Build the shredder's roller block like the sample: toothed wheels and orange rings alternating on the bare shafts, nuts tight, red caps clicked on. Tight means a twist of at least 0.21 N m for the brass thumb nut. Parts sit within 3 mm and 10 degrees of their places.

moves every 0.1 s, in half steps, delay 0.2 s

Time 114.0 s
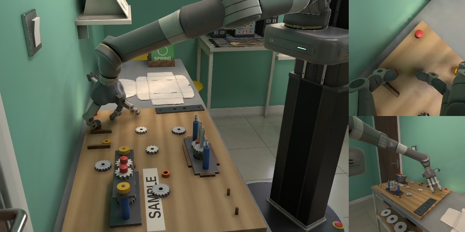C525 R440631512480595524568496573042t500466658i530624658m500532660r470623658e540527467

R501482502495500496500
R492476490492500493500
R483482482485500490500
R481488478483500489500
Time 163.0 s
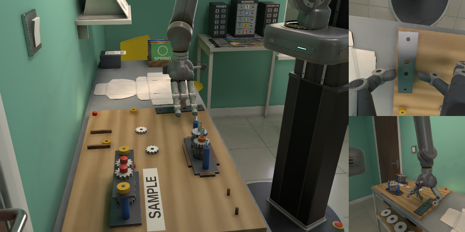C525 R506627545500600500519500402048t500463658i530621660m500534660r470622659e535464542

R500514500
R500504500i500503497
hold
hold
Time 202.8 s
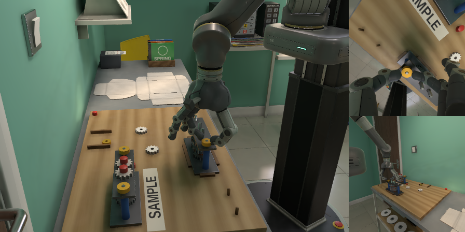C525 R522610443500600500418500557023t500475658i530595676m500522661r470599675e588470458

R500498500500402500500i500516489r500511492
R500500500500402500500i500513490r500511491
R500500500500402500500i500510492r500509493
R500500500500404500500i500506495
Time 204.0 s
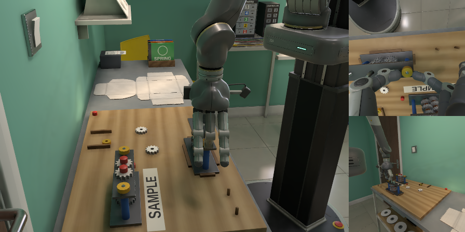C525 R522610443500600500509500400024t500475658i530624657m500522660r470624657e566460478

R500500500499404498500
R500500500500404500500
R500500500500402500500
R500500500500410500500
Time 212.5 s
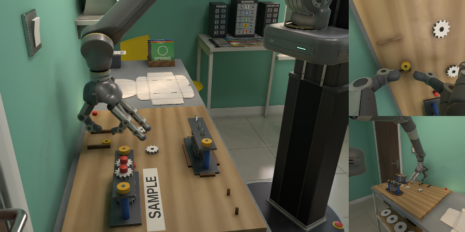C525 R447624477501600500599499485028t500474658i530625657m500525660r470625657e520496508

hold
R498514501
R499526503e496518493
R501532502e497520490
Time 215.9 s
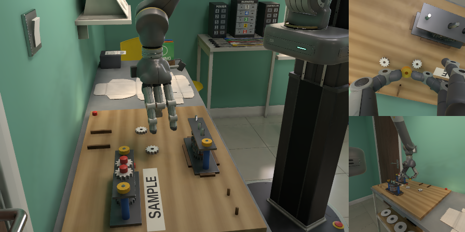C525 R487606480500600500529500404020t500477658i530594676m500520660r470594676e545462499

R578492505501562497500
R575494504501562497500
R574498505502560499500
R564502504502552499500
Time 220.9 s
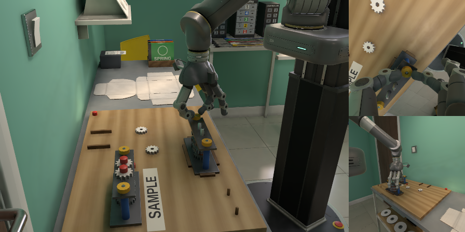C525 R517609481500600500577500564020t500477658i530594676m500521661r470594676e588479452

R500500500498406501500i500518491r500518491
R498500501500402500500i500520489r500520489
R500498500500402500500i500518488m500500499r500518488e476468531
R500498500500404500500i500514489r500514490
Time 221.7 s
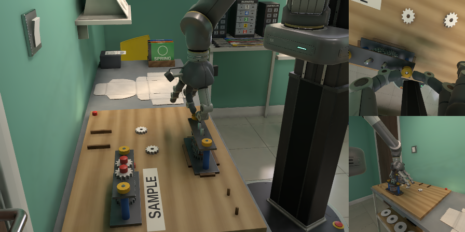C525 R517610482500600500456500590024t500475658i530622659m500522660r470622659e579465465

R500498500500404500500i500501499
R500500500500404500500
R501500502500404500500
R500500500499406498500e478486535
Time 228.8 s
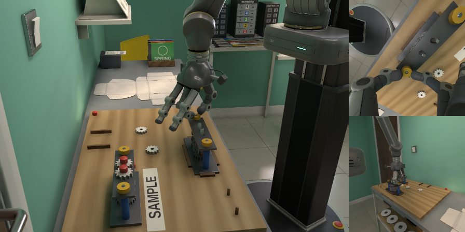C525 R517610481500600500422500438018t500478658i530624657m500519661r470624657e565454486

R502500499500606500500t500512494i500492506m500482490r500492506e528518452
R502500499500606500500i500492506r500492506
R502500499500606500500i500492505r500492505
R500500500500604500500i500492505r500492505
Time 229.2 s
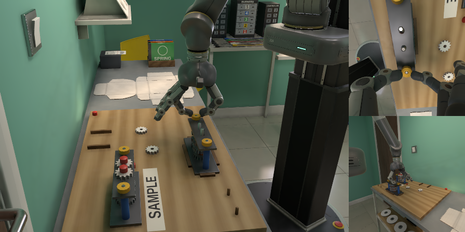C525 R517610482501600500401501514018t500478658i530615665m500519661r470615664e570457477

R500500500502604499500i500492505r500492505e535532451
R500500500503606501500i500492505r500492505
R499500498501606502500i500492504r500492504
R500500500500606500500i500494503r500493503
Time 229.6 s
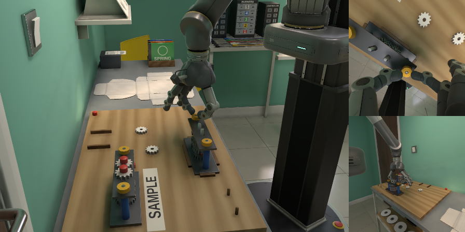C525 R517610482501600499442501582018t500478658i530606671m500519661r470606671e577463468

R500500500500604500500i500495502r500494503
R500500500502604499500
R498500501502606499500e530548458
R498500501500600500500
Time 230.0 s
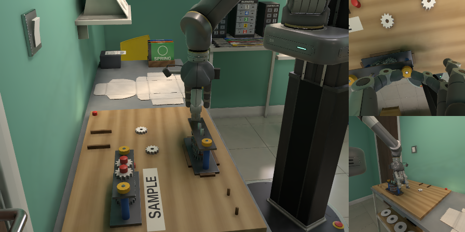C525 R517610481500600499520501598018t500478658i530598675m500519661r470597675e584471458

R498500501500560500500
R498500501500520500500
hold
hold
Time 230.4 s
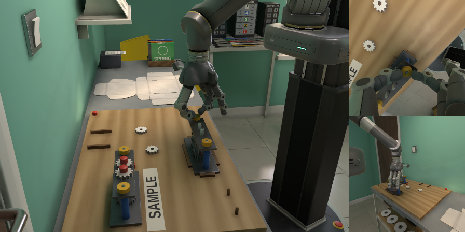C525 R517610481500600500577500564018t500479658i530596676m500520661r470595676e588479452

Rt500508496i500499500m500485492
R498498501t500503499m500495498
Rt500499500i500501500m500501500
R498500501500492500500t500498500i500501500m500502500
R498502501500458500500t500496500m500504500
R501502502500420500500t500496500
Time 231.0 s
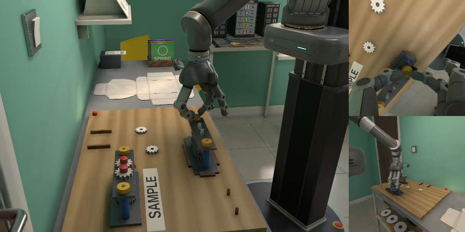C525 R517610481500600500578500563018t500479659i530595676m500520661r470595676e589479451

R501500502500406500500i500512494r500512493
R501500502500404500500i500519489m500500499r500517491
R502500499500404500500t500500499i500519489r500517490e478468530
R500498500500404500500i500515489r500516489
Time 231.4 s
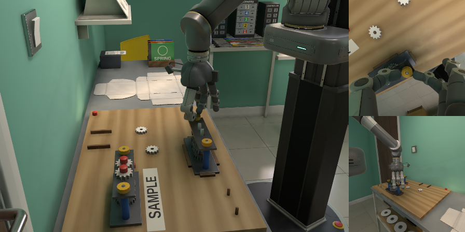C525 R517610482500600500538500592025t500475658i530598675m500523661r470597675e585473456

R500498500500404500500i500511491r500513490
R500500500500406500500r500510492
R500500500500406500500i500505496r500506495
R500500500500406500500
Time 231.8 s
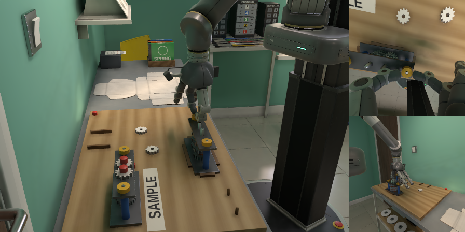C525 R517610481500600500465500594024t500475658i530620661m500523660r470618662e579466464

R500498500500406500500
R501498502500404500500
R501500502500404500500e476482536
R500500500500406500500
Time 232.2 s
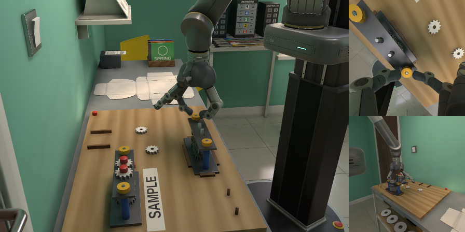C525 R517610481500600500411500546024t500475657i530625657m500523660r470624657e573460473

R500500500500406500500
R500500500499406498500
R500500500499406498500
R498498501500412500500
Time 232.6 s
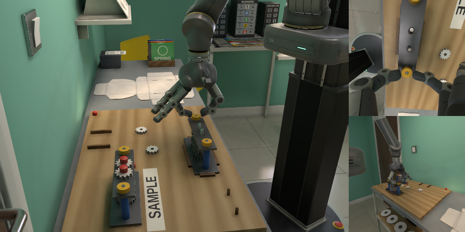C525 R517610481500600500403500474024t500475657i530625657m500523660r470624657e568456482

R500498500500446500500
hold
hold
R500500500500502500500
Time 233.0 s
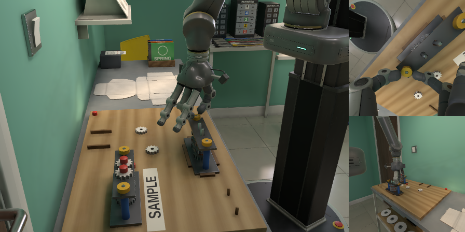C525 R517610481500600500435500424024t500475657i530625657m500523660r470624657e563453489

Rt500504501m500495500
R501500502500504500500
R501500502500508500500t500504500m500495500
R500500500500512500500t500499499m500499499
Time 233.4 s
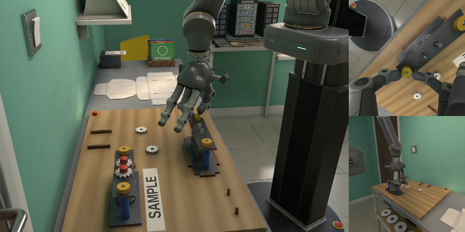C525 R517610481500600500435500424021t500476658i530625657m500521660r470624657e563453489

R500502500500520500500t500503498i500498501m500492496r500497502
R500502500500552500500t500507496i500495505m500486493r500493506e515508473
R501500502500586500500t500510495i500493506m500482491r500493506
R501500502500602500500i500492506r500492506
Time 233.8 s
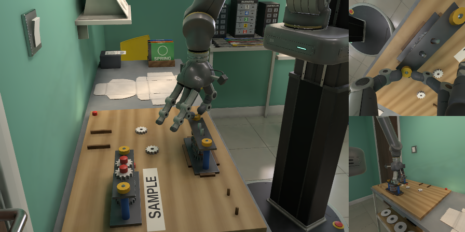C525 R517610481500600500425500434018t500478658i530623659m500519660r470622659e564454488

R501500502500606500500t500511494i500492506m500482490r500492506
R500500500502606499500i500492506r500492506
R502500499502604499500i500492505r500492505
R502500499500604500500t500511494i500492505r500492505e533526452
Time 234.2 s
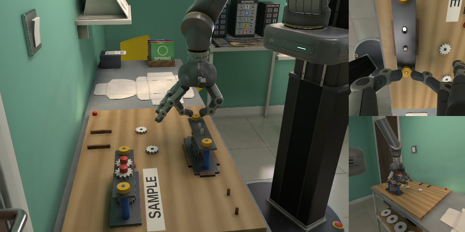C525 R517610481500600500400500506018t500478658i530614666m500519661r470613666e569457479

R502500499500604500500i500492505r500493504
R500500500501604502500i500492505r500492504
R500500500501604502500
R500500500500604500500r500494503
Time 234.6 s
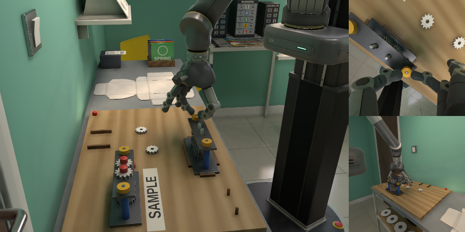C525 R517610482501600500436501577018t500478658i530605672m500519661r470604672e575462469

R500500500502604499500r500494502
R500500500502604499500
R500500500500604500500e532544459
R500500500500604500500
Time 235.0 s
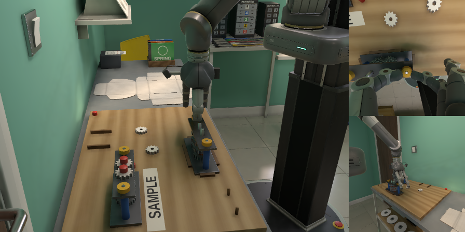C525 R517610482500600500511500599018t500478658i530600675m500519661r470596676e582469460

R499500498500596500500
R499500498500560500500
hold
R498500501500502500500
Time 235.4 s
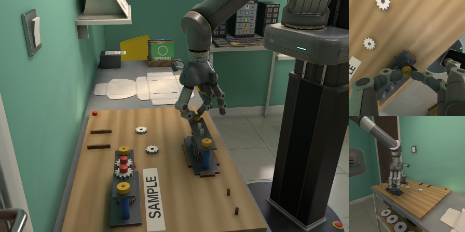C525 R517610481500600499575500566018t500478658i530600675m500519661r470594676e588479452

hold
Rt500508496m500486493
R500498500t500503499m500495498
Rt500499500m500501500
R498500501t500498500m500502500
R500502500500492500500t500496500m500504500
R500502500500458500500
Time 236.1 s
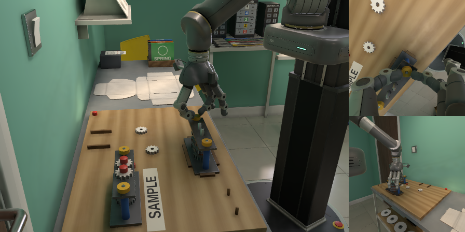C525 R517610481500600500578500563018t500478658i530600675m500519661r470594676e589480451

R500502500500422500500t500498500i500512493r500513493
R498500501500406500500i500515491m500501499r500522488
R500500500500404500500i500514491m500500499
R502498499500404500500i500509493r500513492
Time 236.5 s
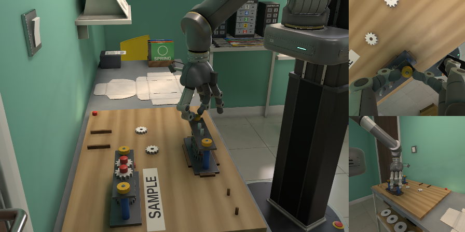C525 R517610481500600500554500584025t500475658i530602674m500523661r470596675e586476454

R501498502500404500500i500506495r500511492e478468530
R499500503500404500500t500501500i500505496r500509493
R500502500500404500500
R500500500500404500500i500505496
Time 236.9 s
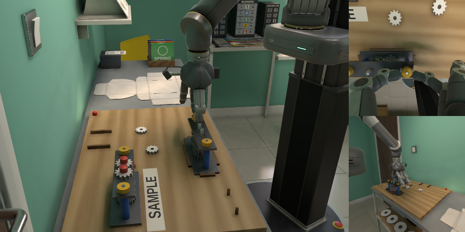C525 R517610481500600500483500599025t500475658i530615665m500523660r470619662e581468462

R500498500500404500500i500505496
R500498500500406500500i500505495r500501499
R500500500500406500500
R501500502500404500500i500505496
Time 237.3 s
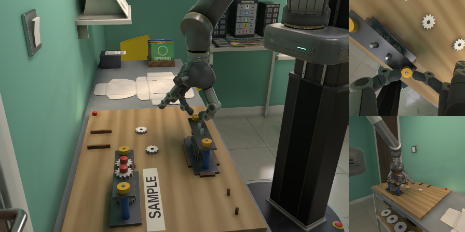C525 R517610482500600500420500561024t500475658i530620661m500523660r470624658e575461470

R501500502500404500500i500503497
R500498500500406500500i500505496e480486534
R500498500500406500500i500502498
R500500500500404500500
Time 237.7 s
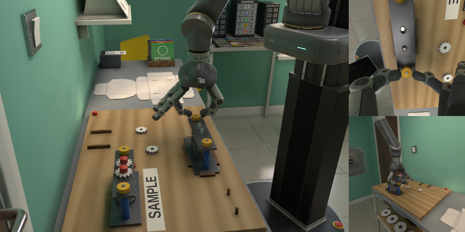C525 R517610482500600500400500491024t500475658i530623659m500523660r470623658e569457480

R500500500500412500500
R500500500500446500500
hold
hold
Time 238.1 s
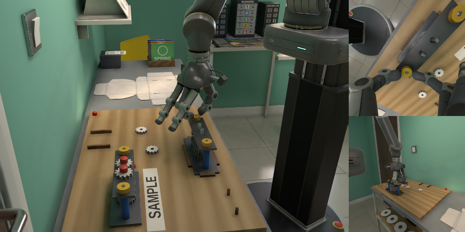C525 R517610481499600500431500427024t500475658i530625657m500523660r470623658e564454487

hold
R500500500500504500500t500504500m500496500
R500500500500508500500t500505500m500495500
R500500500500512500500m500495500
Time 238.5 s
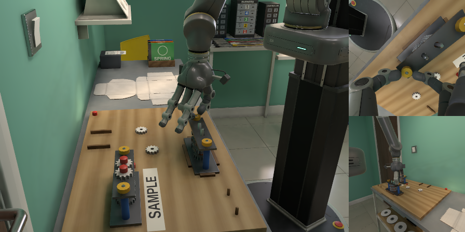C525 R517610481500600500437500422024t500475658i530625657m500523660r470623658e563454488

R500500500499520498500t500499500m500499500
R500500500499552498500t500503497i500497502m500493496r500499500
R500500500500588500500t500507495i500493506m500487493r500496503e523512460
R500500500502604499500t500510494i500493506m500483490r500493506
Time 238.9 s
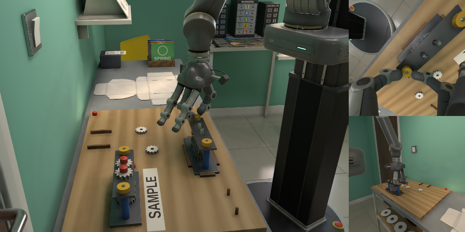C525 R517610481500600500430500429019t500478659i530625657m500520661r470623658e564454487

R500500500500606500500i500492506m500483491r500493505
R500500500500604500500t500511495i500492506m500482491r500495504
R500500500500604500500t500511494i500492506r500495503
R502500499503606501500i500492505r500494504
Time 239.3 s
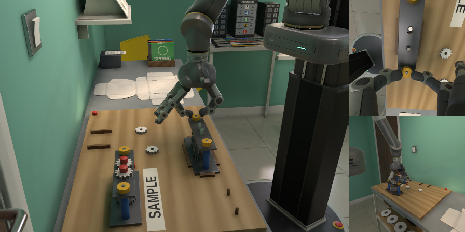C525 R517610482500600500400500495018t500478658i530617663m500519660r470614666e569457479

R502500499503604501500i500492505e536530450
R500500500500604500500i500492505r500494504
R500500500500604500500i500492505
R500500500500604500500i500492504m500482490e534538454
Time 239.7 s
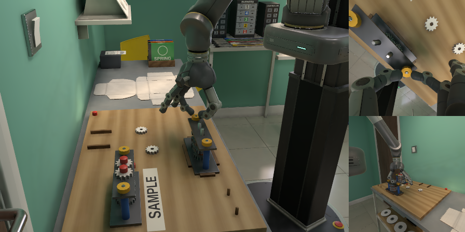C525 R517610482500600500428500569018t500478658i530607670m500519661r470608670e576462469

R499500498500604500500
R499500498500606500500i500496502r500500499
R499500498502606499500i500497501r500501499
R499500498502604499500r500499500
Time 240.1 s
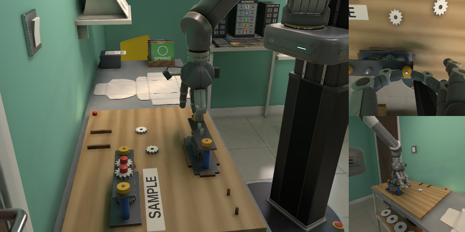C525 R517610482500600499500501600018t500478658i530598675m500519661r470603673e582470459

R498500501500596500500r500496502
R498500501500560500500
Rr500496502
R498500501500502500500
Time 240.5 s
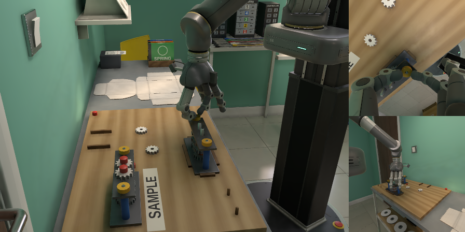C525 R517610481500600499571500570018t500478658i530595676m500519661r470602673e588479452

Rr500497501
Rt500508496m500486493
Rt500503499m500495498r500501500
R498498501t500499500m500501500
R498500501t500498500m500502500
R498502501500492500500t500496500m500504500
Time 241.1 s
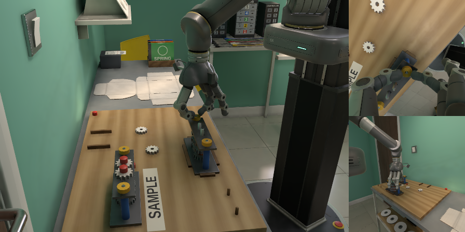C525 R517610481500600500578500563018t500478659i530595676m500519661r470597675e589480451

R500502500500456500500
R503500501500420500500i500514493r500511493
R501500502500404500500i500517491m500500499r500514491e481466527
R500500500500402500500t500500499i500517490r500515490
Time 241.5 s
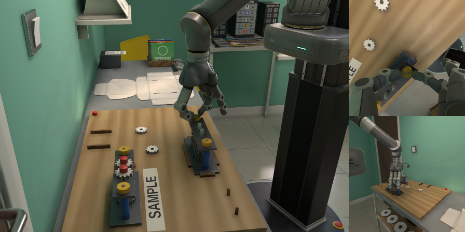C525 R517610481500600499568500574024t500476659i530595676m500522661r470599675e588478452

R500500500500402500500i500516489r500515489
R500498500500402500500i500513490r500512491
R501498502500402500500i500509492r500509493
R500500500500402500500
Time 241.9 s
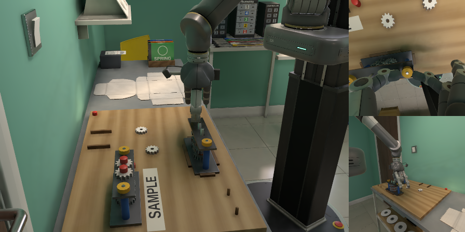C525 R517610481500600500500500600024t500475658i530615665m500522660r470615664e582470459

R500500500500402500500i500503498
R500500500500402500500
R501500502500402500500e476476536
R500498500500402500500
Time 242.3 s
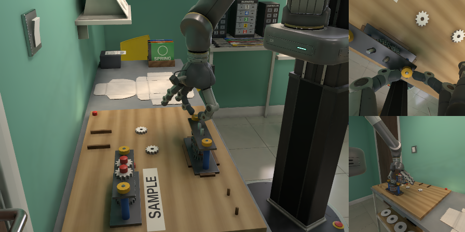C525 R517610481500600500431500572024t500475658i530624657m500522660r470625657e576463468

R500498500500404500500
R500500500500404500500
R500500500500402500500
R500500500500402500500
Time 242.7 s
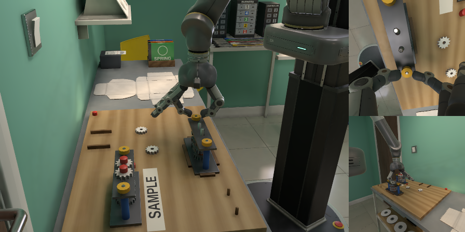C525 R517610481500600500400500504024t500475658i530625657m500522660r470625657e570458477

R501500502500404500500
R501500502500410500500e480492529
R498498501500444500500
hold
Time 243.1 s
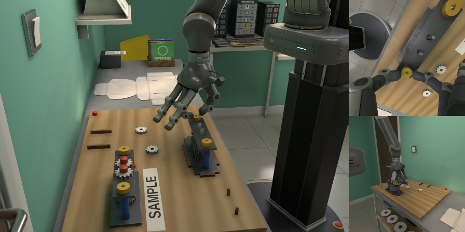C525 R517610481500600500425500434024t500475658i530624657m500522660r470625657e565454486

hold
hold
R500500500500504500500t500505500m500495500
R500500500500508500500
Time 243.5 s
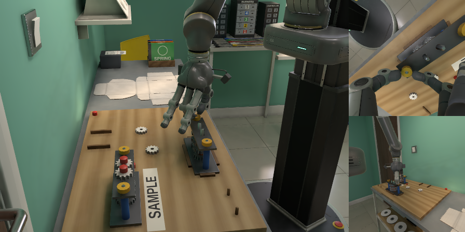C525 R517610481499600500443500418024t500475658i530624657m500522660r470625657e563454488

R500500500500512500500m500495500
R500502500499520498500t500501499m500497498
R502502499499550498500t500505497i500497503m500490494r500497503
R500502500502580499500t500508495i500493506m500484491r500493506
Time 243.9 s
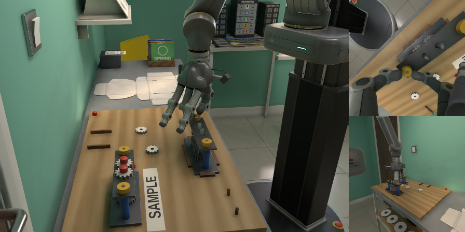C525 R517610482499600500439500421019t500477658i530624657m500520661r470625657e564454488

R500500500502592499500t500510495i500493506m500483491r500491508
R500500500500596500500i500492506m500483491r500492506
R502500499500596500500t500511494i500492506m500482491r500492506e530516458
R502500499501596502500i500492506r500494505
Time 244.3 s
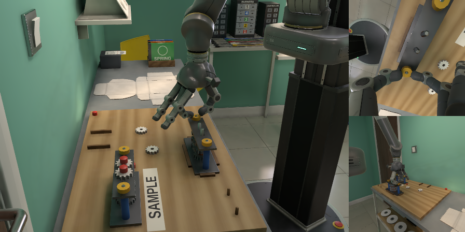C525 R517610481501600500407501463018t500478658i530619662m500519660r470619662e567456482

R502500499501594502500i500492505
R500500500500594500500i500492505r500499500
R500500500500596500500r500498501
R500500500500596500500i500494504r500495503e532530455
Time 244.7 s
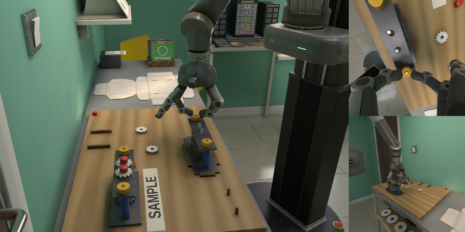C525 R517610482500600500406500535018t500478658i530610669m500519660r470609670e573460473

R500500500500594500500i500495503r500494503
R499500498502594499500
R499500498502596499500i500499500r500496502
R499500498501596502500i500499500r500495502
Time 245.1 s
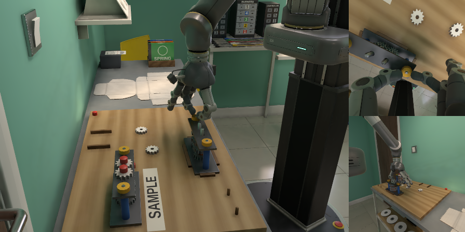C525 R517610482500600499455501589018t500478658i530602673m500519660r470604672e579466464

R499500498501594502500
R500500500500594500500i500497501r500496502
R500500500500596500500i500497501r500497501
R498500501500590500500i500496501
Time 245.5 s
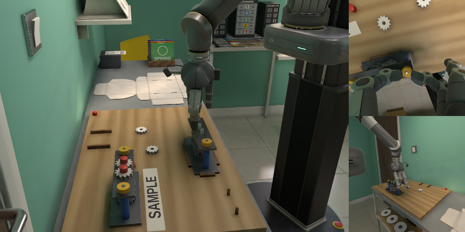C525 R517610482500600500527500596018t500478658i530600674m500519661r470598675e585473456

R498500501500554500500
hold
R498500501500502500500
hold
